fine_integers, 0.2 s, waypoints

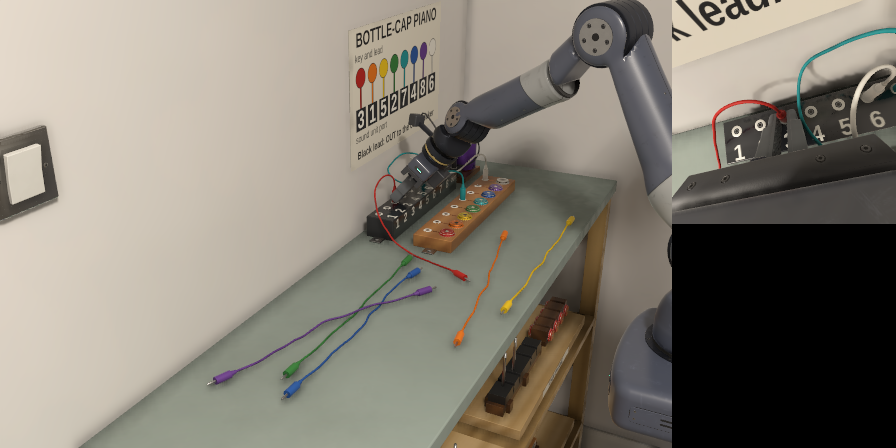R 665 -157 883, 64 -1 -77, -1 -100 1, 11. Base. Camera 30 1211 1467, 46 -80 -40, -87 -49 -2
66507,-15724,88313,29418,-173,10694,1075,0,0,0

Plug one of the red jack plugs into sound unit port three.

66440,-15845,88325,29399,-191,10626,0,12,-16,4
